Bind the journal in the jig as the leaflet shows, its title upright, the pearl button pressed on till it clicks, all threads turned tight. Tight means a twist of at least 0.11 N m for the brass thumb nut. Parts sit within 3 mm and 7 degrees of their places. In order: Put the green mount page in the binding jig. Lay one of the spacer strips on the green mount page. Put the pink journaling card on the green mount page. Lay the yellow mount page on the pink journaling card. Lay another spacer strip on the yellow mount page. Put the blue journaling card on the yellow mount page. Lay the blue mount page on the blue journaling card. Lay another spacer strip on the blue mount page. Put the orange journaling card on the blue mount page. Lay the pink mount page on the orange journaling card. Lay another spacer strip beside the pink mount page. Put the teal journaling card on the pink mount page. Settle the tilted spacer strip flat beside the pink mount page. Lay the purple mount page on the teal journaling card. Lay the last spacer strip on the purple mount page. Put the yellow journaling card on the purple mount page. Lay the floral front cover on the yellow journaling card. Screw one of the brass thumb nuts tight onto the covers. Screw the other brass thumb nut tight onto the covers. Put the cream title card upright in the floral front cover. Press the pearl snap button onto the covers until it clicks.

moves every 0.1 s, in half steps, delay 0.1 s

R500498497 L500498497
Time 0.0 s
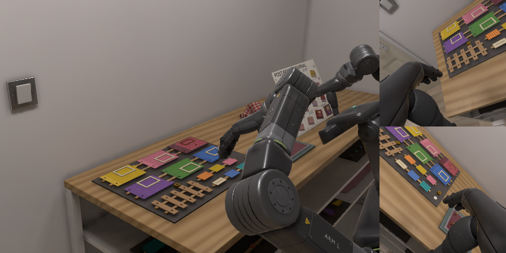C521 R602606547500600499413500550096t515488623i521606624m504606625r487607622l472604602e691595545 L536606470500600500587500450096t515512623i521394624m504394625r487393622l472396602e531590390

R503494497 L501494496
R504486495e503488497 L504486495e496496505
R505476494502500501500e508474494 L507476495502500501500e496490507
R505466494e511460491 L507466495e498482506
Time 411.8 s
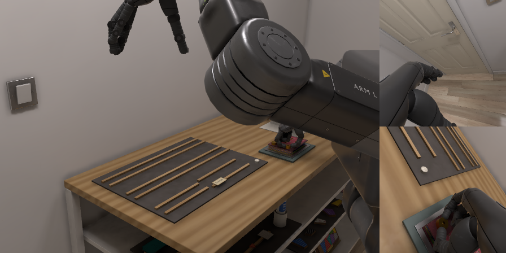C521 R592654597500600500401500515007t518532607i518562609m507544570r490541562l478541556e655606530 L482531424500600500600500492096t515512623i521394624m504394625r487393622l472396602e519528358

Rt502497499i500504499
Rt499498499i501503499
Rt494499500i506501500
Rt489501500i510498500
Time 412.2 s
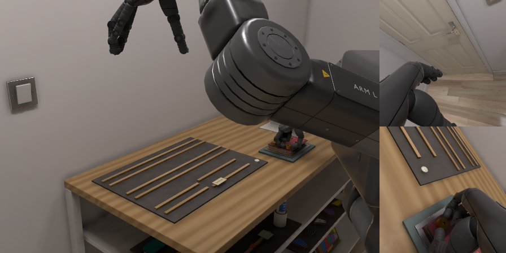C521 R592654597500600500401500515011t519529606i518566608m507544570r490541562l478541556e655606530 L482531424500600500600500492096t515512623i521394624m504394625r487393622l472396602e519528358

Rt488503500i511496500
Rt492504500i506495500
Rt498505500i500494499
Rt503507499i496492498
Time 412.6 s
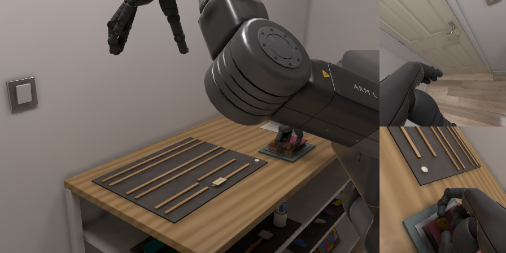C521 R592654597500600500401500515005t506533606i529560608m507544570r490541562l478541556e655606530 L482531424500600500600500492096t515512623i521394624m504394625r487393622l472396602e519528358

Rt505508499i495492498
Rt505505499i496495498
Rt506504499
Ri496496497
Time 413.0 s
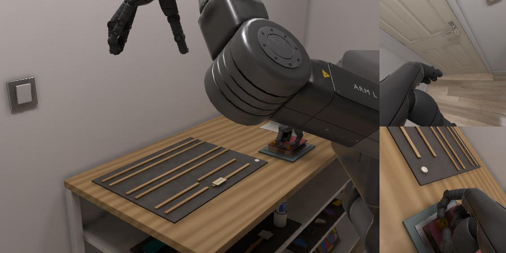C521 R592654597500600500401500515002t508535607i527559609m507544570r490541562l478541556e655606530 L482531424500600500600500492096t515512623i521394624m504394625r487393622l472396602e519528358

Rt507503498i496496497
Rt507504497i495496497
Rt508504497i495495497
Rt507504497i495494497
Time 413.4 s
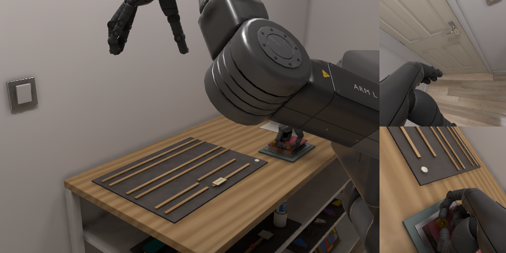C521 R592654597500600500401500515005t513533607i523562609m507544570r490541562l478541556e655606530 L482531424500600500600500492096t515512623i521394624m504394625r487393622l472396602e519528358

Rt506505497
Rt505505497i499493497
Rt503499499i500501499
Rt502497499i500504499
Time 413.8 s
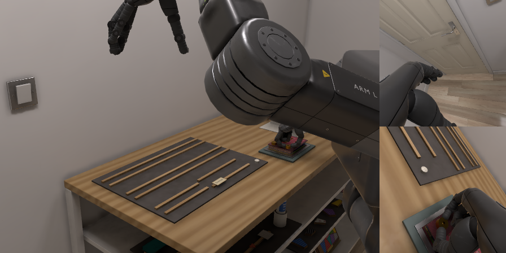C521 R592654597500600500401500515007t518531607i518562609m507544570r490541562l478541556e655606530 L482531424500600500600500492096t515512623i521394624m504394625r487393622l472396602e519528358

hold
Rt496498500i503502500
Rt490500500i508499500
Rt487502500i511496500
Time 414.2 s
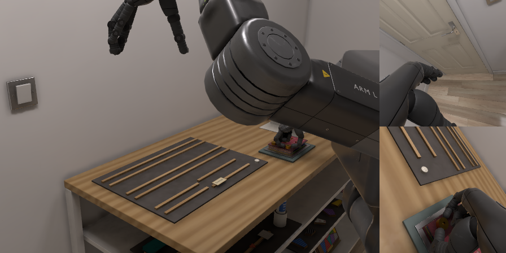C521 R592654597500600500401500515011t517529606i520566608m507544570r490541562l478541556e655606530 L482531424500600500600500492096t515512623i521394624m504394625r487393622l472396602e519528358

Rt490503500i509495500
R498498499t496505500i503495500
Rt502507500i498493499
Rt505508499i495492498
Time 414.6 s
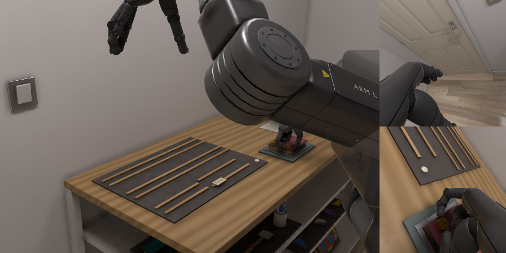C521 R592654597500600500401500515003t506534606i529559608m507544570r490541562l478541556e655606530 L482531424500600500600500492096t515512623i521394624m504394625r487393622l472396602e519528358

Rt506505499
hold
Rt506504498i496496497
Rt506503498i495496497
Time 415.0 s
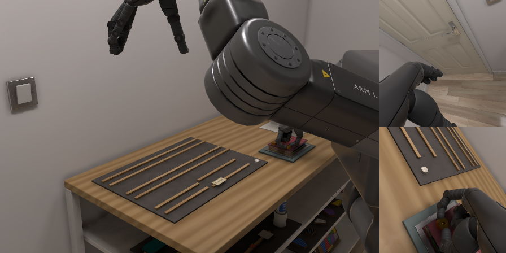C521 R592654597500600500401500515002t508535607i528558609m507544570r490541562l478541556e655606530 L482531424500600500600500492096t515512623i521394624m504394625r487393622l472396602e519528358

Rt507503498i494496497
Rt508504497i495495497
Rt507504497i495494497
Rt507505497
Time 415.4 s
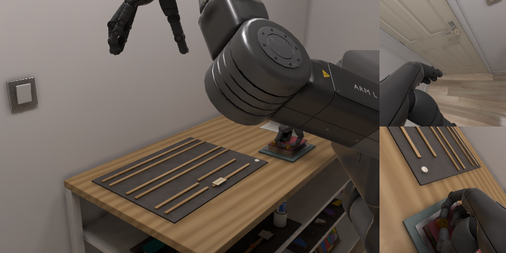C521 R592654597500600500401500515005t515533607i520562609m507544570r490541562l478541556e655606530 L482531424500600500600500492096t515512623i521394624m504394625r487393622l472396602e519528358

hold
Rt502499499i499500499
Rt502498499i500503499
Rt502497499i500504499
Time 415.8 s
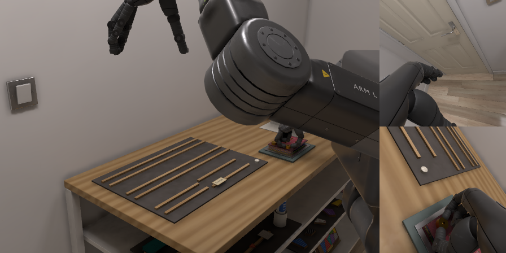C521 R592654597500600500401500515008t518531607i518563609m507544570r490541562l478541556e655606530 L482531424500600500600500492096t515512623i521394624m504394625r487393622l472396602e519528358

Rt499498500i502503500
Rt492500500i506500500
Rt488502500i510497500
Rt488503500i510496500
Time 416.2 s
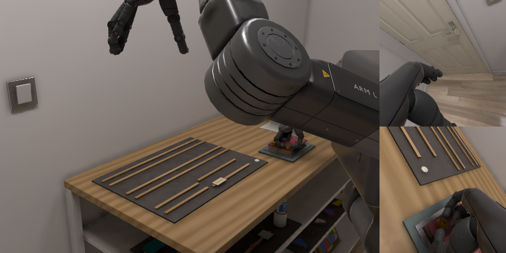C521 R592654597500600500401500515011t514529606i522566608m507544570r490541562l478541556e655606530 L482531424500600500600500492096t515512623i521394624m504394625r487393622l472396602e519528358

Rt494503500i506495500
Rt500505500i500494499
Rt504508499i496492498
Rt505508498i495493497
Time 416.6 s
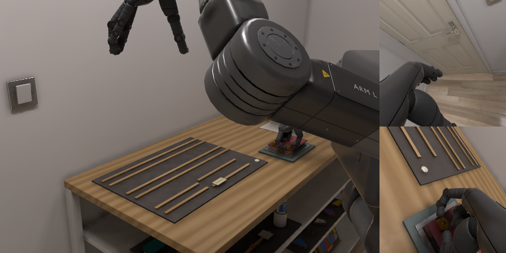C521 R592654597500600500401500515003t507534606i529559608m507544570r490541562l478541556e655606530 L482531424500600500600500492096t515512623i521394624m504394625r487393622l472396602e519528358

Rt505504499i496495498
hold
Rt506503498i495496497
Rt507503497
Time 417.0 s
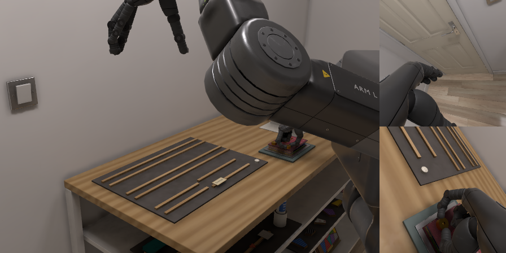C521 R592654597500600500401500515002t509534607i527559609m507544570r490541562l478541556e655606530 L482531424500600500600500492096t515512623i521394624m504394625r487393622l472396602e519528358

Rt508504497i495496497
Rt507504497i495495497
Rt507504497
hold
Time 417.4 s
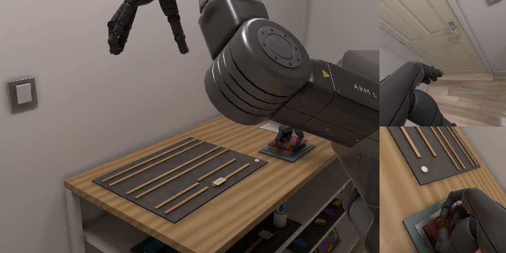C521 R592654597500600500401500515005t515533607i520562609m507544570r490541562l478541556e655606530 L482531424500600500600500492096t515512623i521394624m504394625r487393622l472396602e519528358

Rt504505497i499493497
Rt502498499i498501499
Rt502497499i499504499
Rt500497500
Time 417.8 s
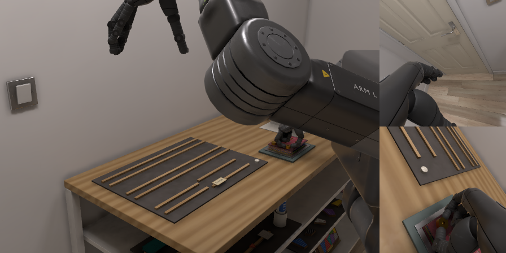C521 R592654597500600500401500515008t519531606i518563608m507544570r490541562l478541556e655606530 L482531424500600500600500492096t515512623i521394624m504394625r487393622l472396602e519528358

Rt495499500i504502500
Rt490501500i509499500
Rt488502500i512496500
Rt491503500i508495500
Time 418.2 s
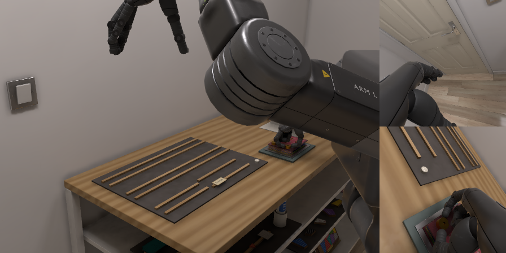C521 R592654597500600500401500515010t512530606i524565608m507544570r490541562l478541556e655606530 L482531424500600500600500492096t515512623i521394624m504394625r487393622l472396602e519528358

Rt497505500i502494500
Rt503507499i497493499
Rt505508498i495492497
Rt505505499i496494498
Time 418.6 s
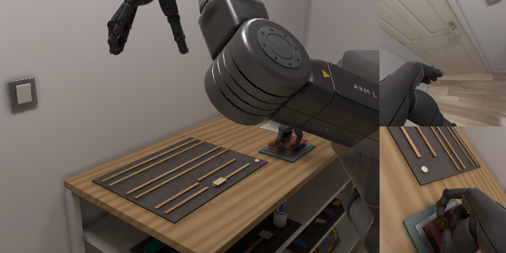C521 R592654597500600500401500515001t507535606i528558608m507544570r490541562l478541556e655606530 L482531424500600500600500492096t515512623i521394624m504394625r487393622l472396602e519528358

Rt505504499i496495498
Rt506503498
Rt507503498i495496497
Rt507504498i495496497
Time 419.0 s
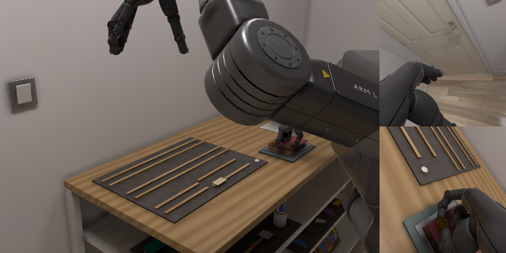C521 R592654597500600500401500515003t509534607i527559609m507544570r490541562l478541556e655606530 L482531424500600500600500492096t515512623i521394624m504394625r487393622l472396602e519528358

Rt507504497i494495496
Rt507504497
Rt507504497i497493497
Ri499493497
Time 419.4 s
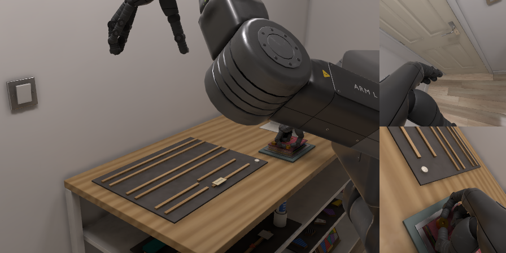C521 R592654597500600500401500515006t516533607i520562609m507544570r490541562l478541556e655606530 L482531424500600500600500492096t515512623i521394624m504394625r487393622l472396602e519528358

Rt503499499i499500499
Rt502497499i499503499
Ri499504499
Rt497498500i502502500
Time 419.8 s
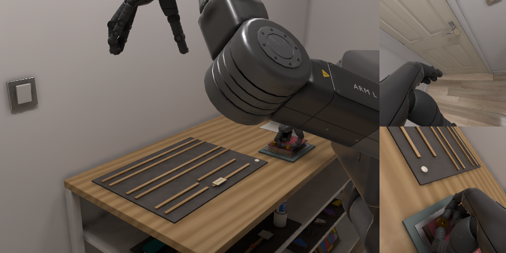C521 R592654597500600500401500515009t519530606i518564608m507544570r490541562l478541556e655606530 L482531424500600500600500492096t515512623i521394624m504394625r487393622l472396602e519528358

Rt491500500i507500500
Rt487502500i511497500
Rt489503500i510496500
Rt495504500i505495499
